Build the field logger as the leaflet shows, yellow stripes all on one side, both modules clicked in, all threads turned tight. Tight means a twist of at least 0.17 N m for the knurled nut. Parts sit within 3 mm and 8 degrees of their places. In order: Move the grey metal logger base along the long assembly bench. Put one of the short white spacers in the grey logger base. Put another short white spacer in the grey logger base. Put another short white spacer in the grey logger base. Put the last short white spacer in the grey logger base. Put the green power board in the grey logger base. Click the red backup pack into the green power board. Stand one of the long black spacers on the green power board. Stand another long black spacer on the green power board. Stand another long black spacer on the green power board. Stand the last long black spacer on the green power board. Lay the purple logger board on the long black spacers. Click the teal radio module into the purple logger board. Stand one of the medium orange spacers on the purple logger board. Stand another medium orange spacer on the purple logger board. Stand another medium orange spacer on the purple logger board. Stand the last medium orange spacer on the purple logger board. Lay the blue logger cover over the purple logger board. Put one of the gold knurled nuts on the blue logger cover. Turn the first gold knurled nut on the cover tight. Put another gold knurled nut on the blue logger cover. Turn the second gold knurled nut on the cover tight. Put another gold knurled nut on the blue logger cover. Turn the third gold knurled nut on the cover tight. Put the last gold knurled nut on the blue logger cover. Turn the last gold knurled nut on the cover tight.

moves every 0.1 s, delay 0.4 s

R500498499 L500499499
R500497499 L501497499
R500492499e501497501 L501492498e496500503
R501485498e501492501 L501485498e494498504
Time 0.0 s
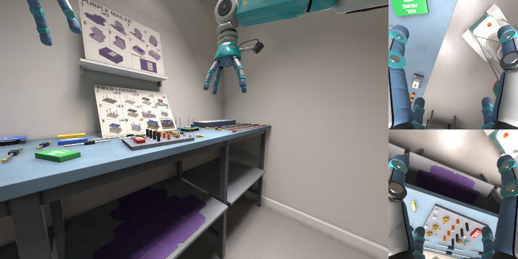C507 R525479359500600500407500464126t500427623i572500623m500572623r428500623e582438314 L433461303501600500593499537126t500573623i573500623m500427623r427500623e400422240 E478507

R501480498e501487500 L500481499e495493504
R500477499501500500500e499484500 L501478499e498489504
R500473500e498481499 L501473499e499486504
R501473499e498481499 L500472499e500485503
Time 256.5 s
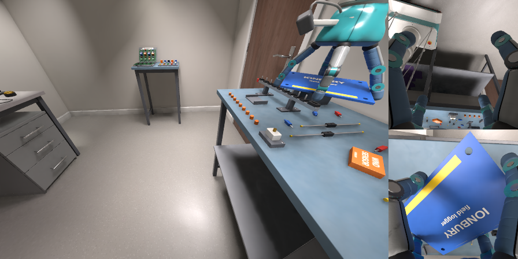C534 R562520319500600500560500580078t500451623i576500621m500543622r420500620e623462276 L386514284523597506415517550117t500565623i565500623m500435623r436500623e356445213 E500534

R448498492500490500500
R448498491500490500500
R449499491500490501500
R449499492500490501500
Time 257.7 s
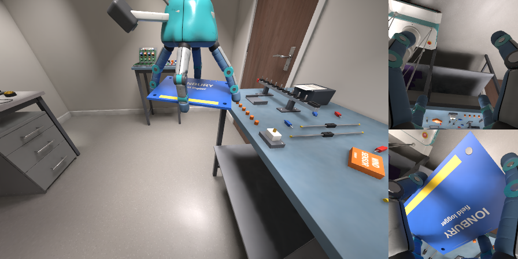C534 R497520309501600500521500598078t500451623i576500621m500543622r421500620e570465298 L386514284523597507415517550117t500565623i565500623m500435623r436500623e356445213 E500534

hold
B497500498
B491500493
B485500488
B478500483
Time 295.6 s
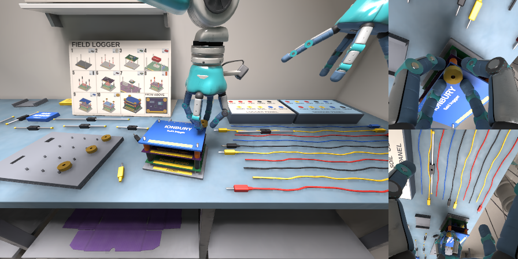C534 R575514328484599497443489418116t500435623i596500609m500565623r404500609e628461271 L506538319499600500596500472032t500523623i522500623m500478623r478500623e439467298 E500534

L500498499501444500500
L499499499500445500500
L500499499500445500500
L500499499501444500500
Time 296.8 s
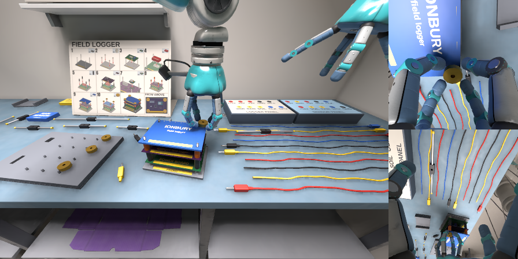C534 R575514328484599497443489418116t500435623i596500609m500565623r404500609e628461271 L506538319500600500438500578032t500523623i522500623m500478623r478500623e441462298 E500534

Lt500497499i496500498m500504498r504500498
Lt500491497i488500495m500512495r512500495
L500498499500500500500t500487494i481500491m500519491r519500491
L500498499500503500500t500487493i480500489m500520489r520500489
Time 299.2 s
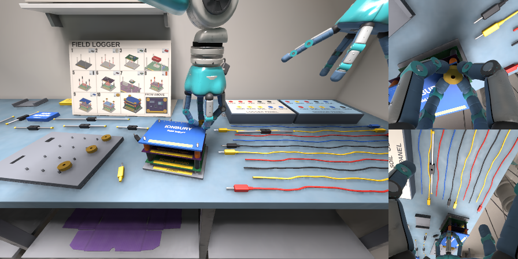C534 R575514328484599497443489418116t500435623i596500609m500565623r404500609e628461271 L506538319500600500600500507019t500516622i516500622m500484623r484500622e439466299 E500534

L501498499499556500500
L501498499500555500500
L501498499500555500500
L501498499500556500500
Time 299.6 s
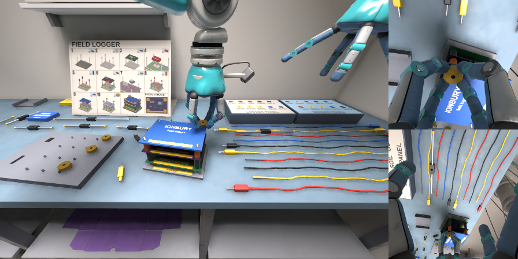C534 R575514328484599497443489418116t500435623i596500609m500565623r404500609e628461271 L506538319500600500572500430019t500516622i516500622m500484623r484500622e439467299 E500534

L501498499500556500500
L501498499500556500500t500491496i486499494m500514493r515499493
L501498499500556500500t500497499i495500498m500505498r505500498
L501498499499552500500t500501500i501500500m500499500r499500500
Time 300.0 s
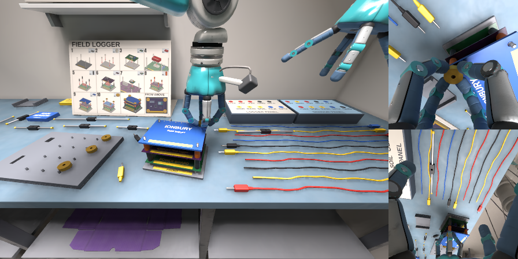C534 R575514328484599497443489418116t500435623i596500609m500565623r404500609e628461271 L506538319500600500496500400019t500516622i516500622m500484622r484500622e438468299 E500534

L501498499500531500500t500502500i502500500m500498500r498500500
L500499499500506500500t500503500i503500500m500497500r497500500
L500499499500478500500t500502499m500496500r497500499
L500499499500457500500m500497500
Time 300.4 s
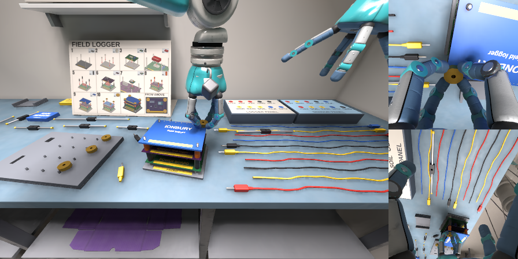C534 R575514328484599497443489418116t500435623i596500609m500565623r404500609e628461271 L506538319500600500422500437019t500517623i517500623m500484623r484500623e438469299 E500534

L500499499500447500500
L500498499500445500500m500498500r498500500
L500498499501445500500t500501501i502500500r498500501
L499499499501445500500m500498500
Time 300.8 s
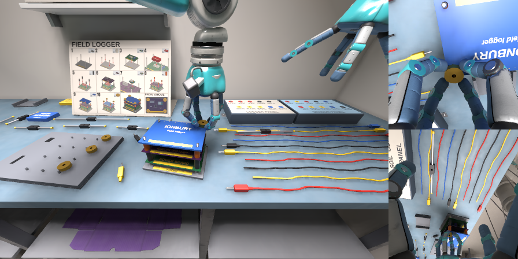C534 R575514328484599497443489418116t500435623i596500609m500565623r404500609e628461271 L506538319500600500415500447025t500520623i519500623m500481623r481500623e438469299 E500534

L499499499500444500500t500501501i502500500e501496500
L500498499500444500500t500501500
L501498499501445500500
L500499499501445500500
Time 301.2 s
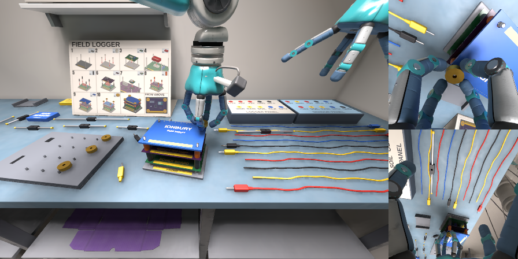C534 R575514328484599497443489418116t500435623i596500609m500565623r404500609e628461271 L506538319500600500480500402028t500521622i520500623m500479623r479500622e438469299 E500534

L499498499500445500500
L499498499500444499500
L500498499501444500500
L500499499501444500500
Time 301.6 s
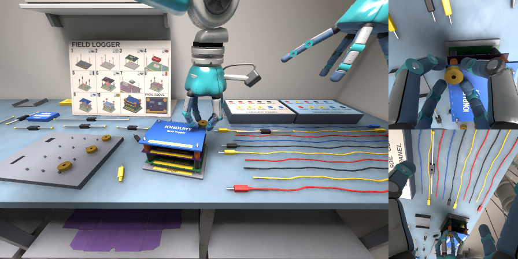C534 R575514328484599497443489418116t500435623i596500609m500565623r404500609e628461271 L506538319500600500560500420031t500522623i522500623m500478623r478500623e439467298 E500534

L500499499501445500500
L500498499500445500500
L500498499500445500500
L500498499501444500500
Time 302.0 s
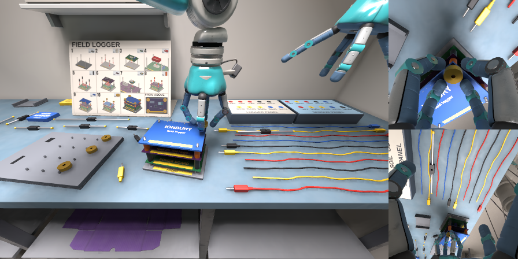C534 R575514328484599497443489418116t500435623i596500609m500565623r404500609e628461271 L506538319500600500600500492031t500522623i522500623m500478623r478500623e439467298 E500534

L500498499501444500500e502493500
L500498499501445500500
L500498499501445500500
L500499499500444499500
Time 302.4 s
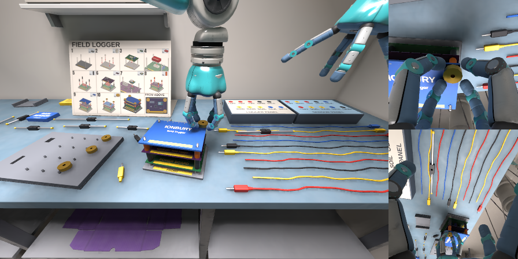C534 R575514328484599497443489418116t500435623i596500609m500565623r404500609e628461271 L506538319500600499573501569031t500522623i522500623m500478623r478500623e439466298 E500534

L500499499500445499500
L499498500501445500500
L500498499501444500500
L500499499500444500500t500496500i496500500m500503500r504500500
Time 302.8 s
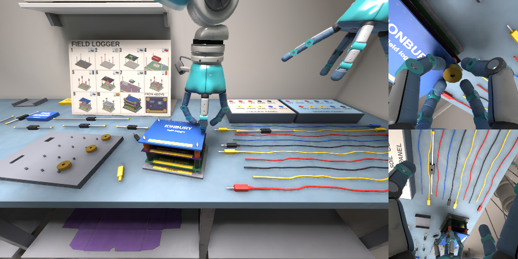C534 R575514328484599497443489418116t500435623i596500609m500565623r404500609e628461271 L506538319500600500497500600031t500522623i522500623m500478623r478500623e440463298 E500534

L500499499500445500500t500490500m500509500r505500500
L500498499500449500500t500495500i495500500
L500498499500468500500t500495500i495500500m500504500r505500500
L500499499500489500500t500501499i495500500m500499500r505500500
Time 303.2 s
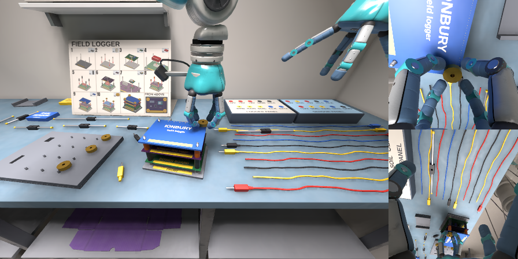C534 R575514328484599497443489418116t500435623i596500609m500565623r404500609e628461271 L506538319500600500423500564031t500522623i522500623m500478623r478500623e440461298 E500534

Lt500498499i499500500m500502499r503500500
Lt500493497i492500496m500511496r508500496
L500499499500504500500t500487495i485500492m500518492r515500492
L500499499500524500500t500485492i480500488m500522488r520500488
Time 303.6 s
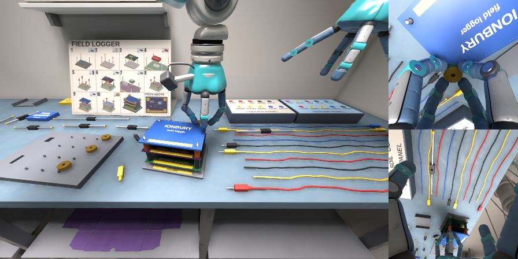C534 R575514328484599497443489418116t500435623i596500609m500565623r404500609e628461271 L506537319500600500400500500022t500518624i519500623m500482624r482500623e441460298 E500534

L500499499500546500500i480500489r519500489
L500498499500556500500r518500490
L500498499500558500500i482500490
L500498499500559500500
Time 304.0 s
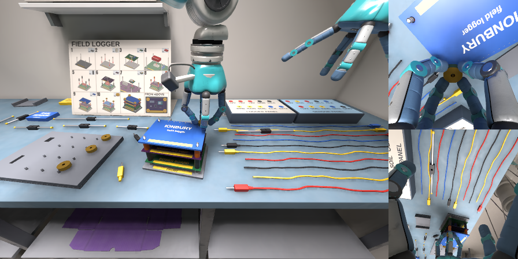C534 R575514328484599497443489418116t500435623i596500609m500565623r404500609e628461271 L506538319500600500400500501020t500517623i518500623m500483623r484500623e441460298 E500534

L500498499500559500500
L500498499500559500500
L500498499500559501500
L500498499500558501500
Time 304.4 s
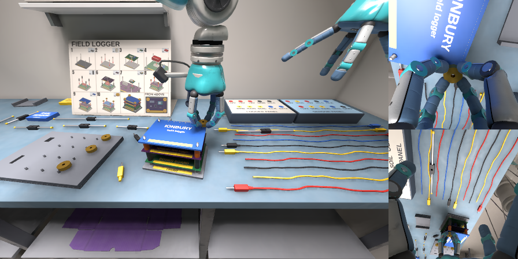C534 R575514328484599497443489418116t500435623i596500609m500565623r404500609e628461271 L506538319500600500430500571019t500516623i517500622m500484623r484500623e440462298 E500534

L500498500499558500500
L500498500499559500500
L500498500500559500500t500490495i486500493m500516492r514500493
L500498500500558500500t500497499i495500498m500506498r505500498
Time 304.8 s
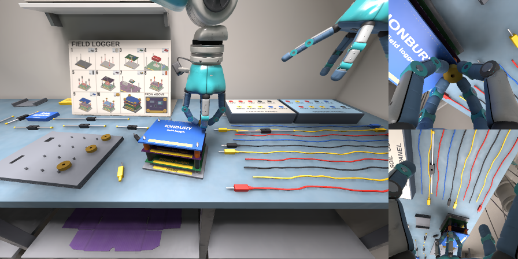C534 R575514328484599497443489418116t500435623i596500609m500565623r404500609e628461271 L506538319500600500512500599019t500516623i517500622m500484623r484500623e440464298 E500534

L500498500500554500500t500501500i501500500m500499500r499500500
L501498500500534500500t500502500i502500500m500498500r498500500
L500498499500508500500t500503500i504500500m500497500r497500500
L500499499500480500500t500504500i505500500m500497499r497500499
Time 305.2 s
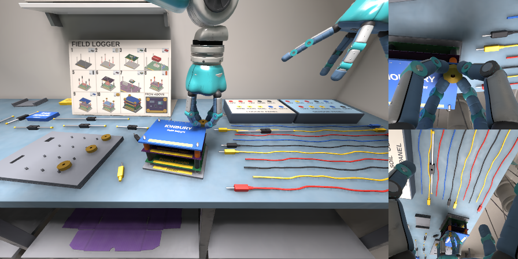C534 R575514328484599497443489418116t500435623i596500609m500565623r404500609e628461271 L506538319500600500585501553019t500516623i517500622m500484623r484500623e439466299 E500534

L500499499501459500500i503500500m500497499
L500499499501450500500m500497500r498500500
L500498499500449499500t500502500i501500500r498500500
L500498499500449499500e501495500
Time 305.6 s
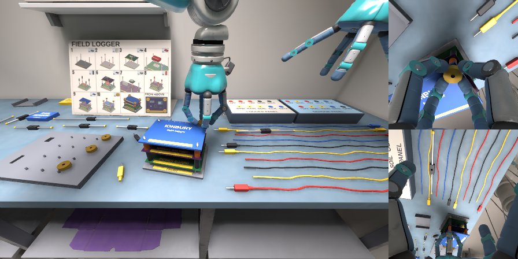C534 R575514328484599497443489418116t500435623i596500609m500565623r404500609e628461271 L506538319500600500600500507024t500518623i518500622m500481624r481500623e439466298 E500534

L500499499501448500500t500496500i497500501m500504500r503500501
L500499499501448500500i491500501m500505500
L500499498500452500500t500495500i496500500m500506499r504500500
L499499499500470500500t500495500i494500500m500506500r506500500
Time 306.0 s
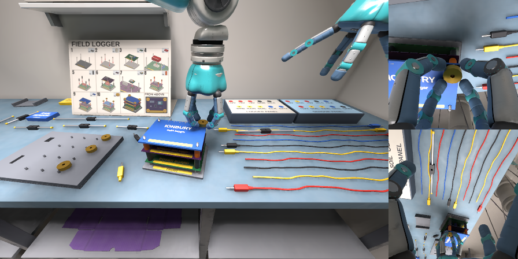C534 R575514328484599497443489418116t500435623i596500609m500565623r404500609e628461271 L506538319500600500573500569030t500521623i521500623m500478623r479500623e439465298 E500534

L500499499t500495500i499500499m500506500r506500500
Lt500499500i497500499m500502499r502500499
L500499499500500500500t500495497i489500495m500510495r508500495
L500499499t500490494i482500491m500516490r515500491
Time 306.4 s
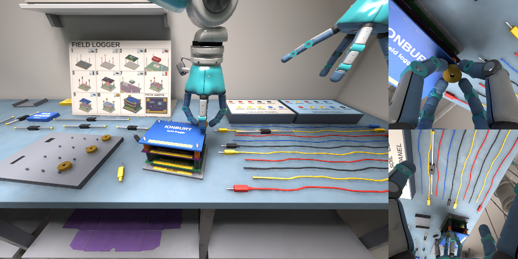C534 R575515328484599497443489418116t500435623i596500609m500565623r404500609e628461271 L506538319500600500505500600023t500518623i518500624m500482623r481500624e440464298 E500534

L500499499500502500500t500489493i481500490m500517490r516500491
L500500499500515500500t500483490i474500483m500525484r524500485
L501501499500528500500t500479487i469500478m500530479r529500480
L501502499500534500500i469500478m500530479r529500480
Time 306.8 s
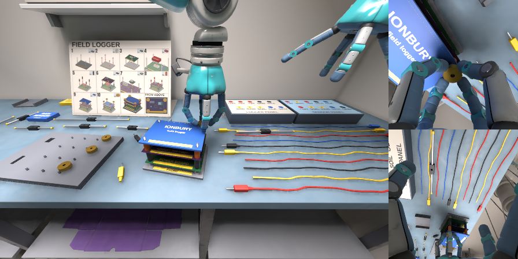C534 R575514328484599497443489418116t500435623i596500609m500565623r404500609e628461271 L506538319500600500495500600020t500516624i517500624m500483624r483500623e440464298 E500534

L500503499500533500500t500478486i468500476m500532477r530500478
L500503499500521500500t500476483i464500471m500535472r533500474
Lt500474480i462500467m500538468r536500469
Lt500473479i461500465m500539466r537500468
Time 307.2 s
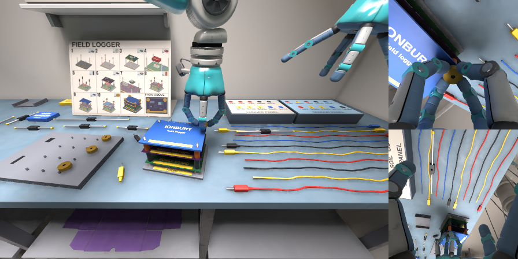C534 R575514328484599497443489418116t500435623i596500609m500565623r404500609e628461271 L506539319500600500517500599017t500515622i515500623m500484622r485500622e440464298 E500534

hold
L500503499499503500500
L500503499499519500500
L500502499500535500500
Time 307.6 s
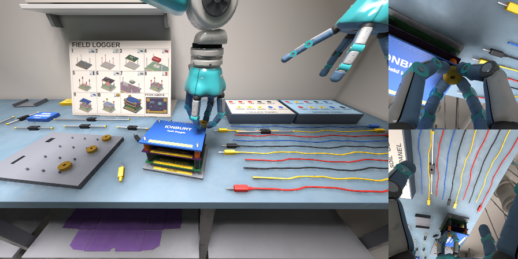C534 R575514328484599498443489418116t500435623i596500609m500565623r404500609e628461271 L506539319500600500547500588016t500514622i515500622m500484622r485500622e439465299 E500534

L500502499500543500500
L500503499500545501500
L500503499500545501500
L500502499499544500500
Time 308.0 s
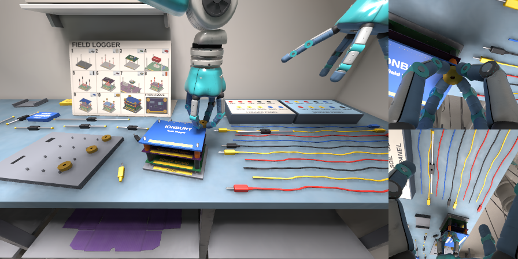C534 R575514328484599498443489418116t500435623i596500609m500565623r404500609e628461271 L506539319500600500557500582016t500514621i515500622m500484622r485500622e439466299 E500534

L500502499499544500500
L500502499500545500500
L500502499500545500500
L500502499499545500500
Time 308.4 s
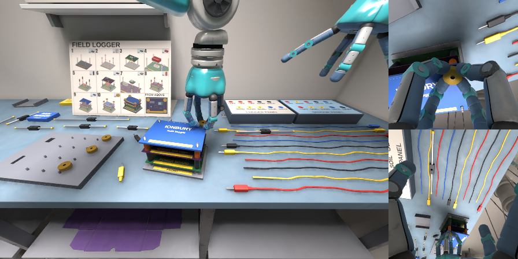C534 R575514328484599498443489418116t500435623i596500609m500565623r404500609e628461271 L506539319500600500596500529016t500514621i515500622m500484622r485500622e439466299 E500534

L500502500499545500500
L500502500500545500500
L500502500500545500500
L500502500500542500500
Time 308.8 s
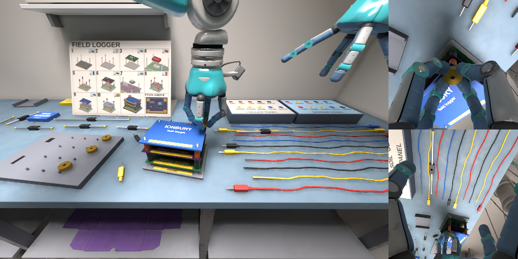C534 R575514328484599498443489418116t500435623i596500609m500565623r404500609e628461271 L506539319500600500593500464016t500514621i515500622m500484622r485500622e439467299 E500534

L500502500500526500500
L500502500500510501500
hold
hold
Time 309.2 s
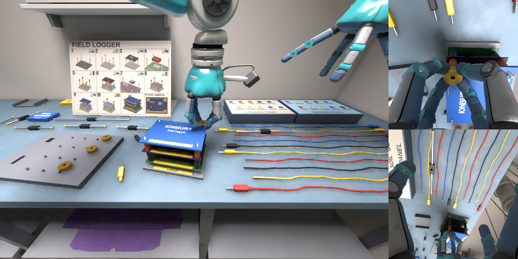C534 R575514328484599498443489418116t500435623i596500609m500565623r404500609e628461271 L506539319500600500550500414016t500514621i515500622m500484622r485500622e439468299 E500534

hold
hold
hold
hold
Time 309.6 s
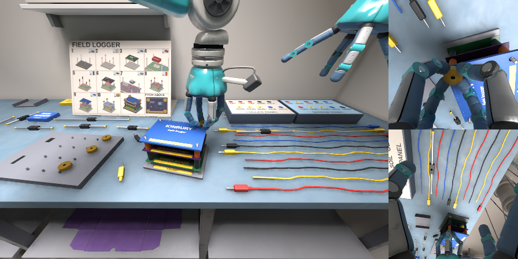C534 R575514328484599498443489418116t500435623i596500609m500565623r404500609e628461271 L506539319500600500529500404016t500514621i515500622m500485622r485500622e439468299 E500534

hold
hold
hold
L499502500500515500500
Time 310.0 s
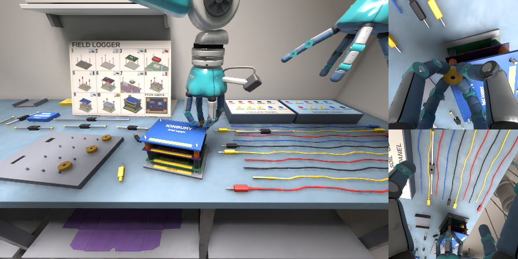C534 R575514328484599498443489418116t500435623i596500609m500565623r404500609e628461271 L506539319500600500529500404016t500514621i515500622m500485622r485500622e439468299 E500534

L499502500500530500500
L499502500500535500500
L499502500500536501500
L499502500500536501500
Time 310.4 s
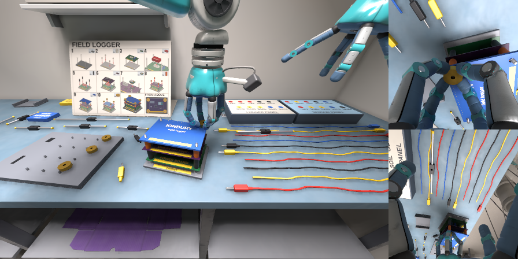C534 R575514328484599498443489418116t500435623i596500609m500565623r404500609e628461271 L506539319500600500529500404016t500514621i515500622m500485622r485500622e439468299 E500534

L499502500499534501500
L499502500499521500500t500473480i461499466m500539465r537499468
L499502500500508500500
hold
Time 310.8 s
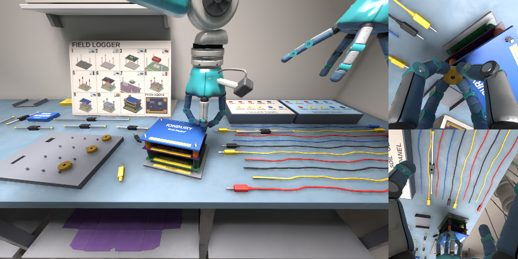C534 R575514328484599498443489418116t500435623i596500609m500565623r404500609e628461271 L506539319500600500482500402016t500514621i515500622m500485622r485500622e439469299 E500534

hold
Li461499466r537499468
Li461499466r537499469
Li461499466r537499469
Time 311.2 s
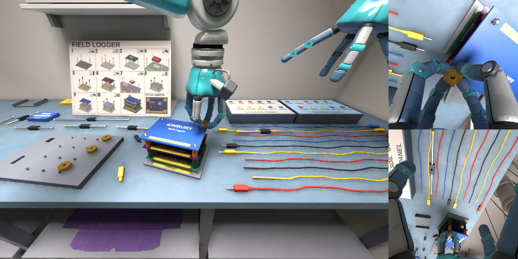C534 R575514328484599498443489418116t500435623i596500609m500565623r404500609e628461271 L506539319500600500452500412016t500514622i515500622m500485622r485500622e439469299 E500534

Li461499466r537499469
Li461499466r537499468
Li461499466r537499468
Li461499466r537499469
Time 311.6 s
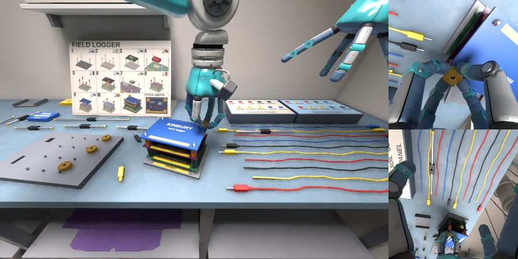C534 R575514328484599498443489418116t500435623i596500609m500565623r404500609e628461271 L506539319500600500452500412016t500514622i515500622m500485622r485500622e439469299 E500534

Li461499466m501539465r537499469
Li461499466m501539465r537499469
L499502500500506500500i461499466m501539465r537499469
L499502500500518500500i461499466m501539465r537499469
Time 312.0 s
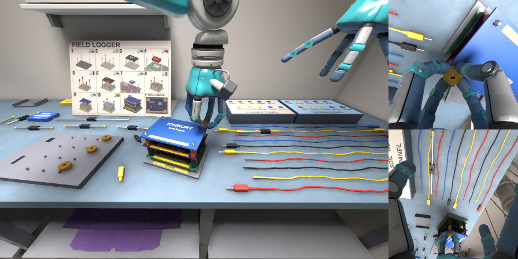C534 R575514328484599498443489418116t500435623i596500609m500565623r404500609e628461271 L506539319500600500452500412016t500514622i515500622m500485622r485500622e439469299 E500534

L499502500500527501500i461499466m501539465r537499469
L499502500500530501500i461499466m501539465r537499469
L499502501500526500500i461499466m501539465r537499469
L499502501500514500500i461499466m501539465r537498469
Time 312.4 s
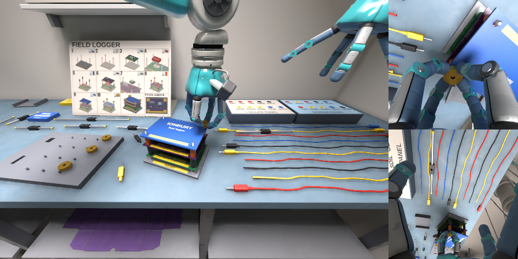C534 R575514328484599498443489418116t500435623i596500609m500565623r404500609e628461271 L506539319500600500449500414016t500514621i515500622m500485622r485500622e439469299 E500534

Li461499466m501539465r537498469
Li461499466m501539465r537498469
Li461498466m501539465r537498469
Li461498466m501539465r537498469
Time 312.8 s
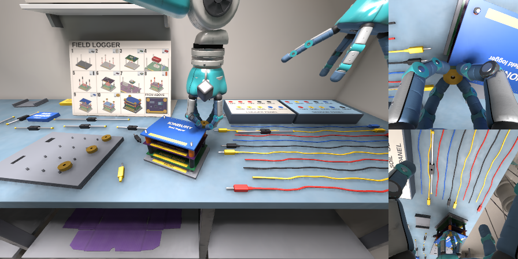C534 R575514328484599498443489418116t500435623i596500609m500565623r404500609e628461271 L506539318500600500421500439016t500514622i515500622m500485622r485500622e438469299 E500534

Li461498466m501539465r537498469
Lt500480487i470499479m501531478r529499480
L499502501500498500500t500494497i490499496m500510496r510499496
L499502501500496500500t500501500i501500500m500499500r499500500
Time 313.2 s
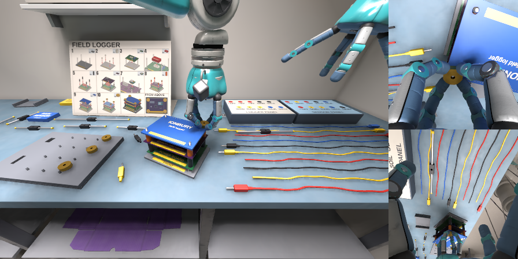C534 R575514328484599498443489418116t500435623i596500609m500565623r404500609e628461271 L506539318500600500419500442016t500514622i515500622m500485622r485500622e439469299 E500534

L499501500t500502500i502500500m500498500r498500500
L499499500500499501500t500503500i502500500m500497500r497500500
L499494500t500504500i504500500m500496500r496500500
L499491499t500506500i506500499m500494500r494500500
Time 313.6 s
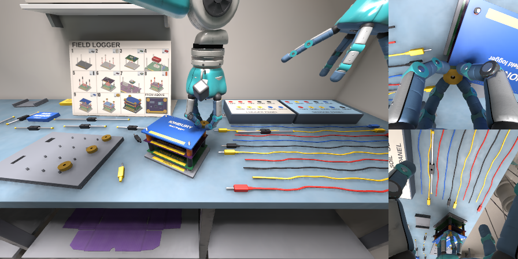C534 R575514328484599498443489418116t500435623i596500609m500565623r404500609e628461271 L506539319500600500420500440017t500515622i515500622m500484622r485500622e438469299 E500534

L500493499t500505501i506500500r495500501
Lm500496501r496500501
Lt500502501i502500501
hold
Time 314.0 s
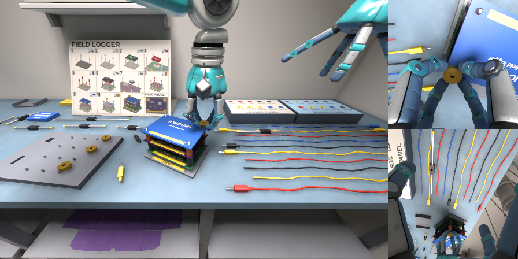C534 R575514328484599497443489418116t500435623i596500609m500565623r404500609e628461271 L506538319500600500421499438024t500518622i519500623m500481622r482500622e439469298 E500534

L498497499500498500500r499500500
L492492500500491500500
L485488501501481500500
L476491503501467500500
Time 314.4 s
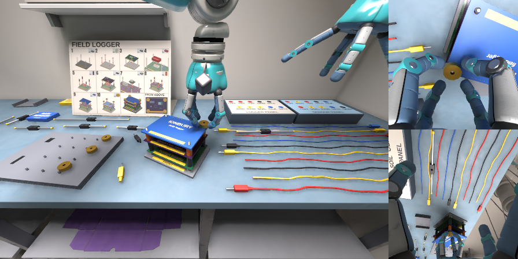C534 R575514328484599497443489418116t500435623i596500609m500565623r404500609e628461271 L506537319500600500421499438034t500523623i524500623m500476623r477500623e438468298 E500534

L468496504500456500500
L464499504500452499500
L464499504500451500500
Re500501500 L464499504500451500500e470493496
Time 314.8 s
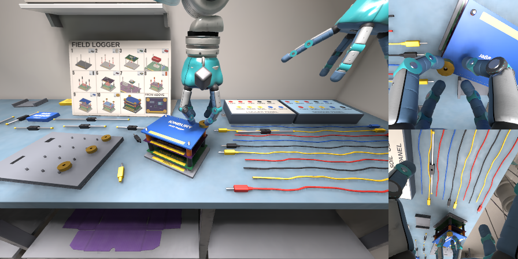C534 R575514328484599497443489418116t500435623i596500609m500565623r404500609e628461271 L502534319500600500431500427035t500524623i524500623m500476623r476500623e435466299 E500534

L464499504500451500500
L465498504500451500500
L464499503500451500500
L464498504501452500500
